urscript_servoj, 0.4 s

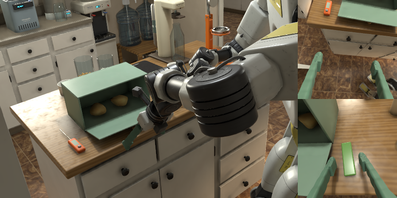R joints 28 27 -48 116 -41 -109 124, 454 -260 55, 54 -43 -72, -63 -78 0, 58. L joints 95 52 -105 119 -39 -19 -83, 503 187 149, 38 -43 -82, -75 -66 0, 124. Torso joints 584. Camera 301 1103 783, 17 -87 -47, -99 -14 -9
servoj([0.4891, 0.4718, -0.8299, 2.0202, -0.7113, -1.8946, 2.1665]) # right
rq_move(135) # right
servoj([1.6572, 0.9111, -1.8390, 2.0713, -0.6785, -0.3351, -1.4500]) # left
rq_move(1) # left
set_torso([0.584])

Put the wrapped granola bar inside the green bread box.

servoj([0.5153, 0.4851, -0.8891, 1.9780, -0.7255, -1.8642, 2.2367]) # right
servoj([1.6569, 0.9096, -1.8390, 2.0695, -0.6789, -0.3346, -1.4496]) # left
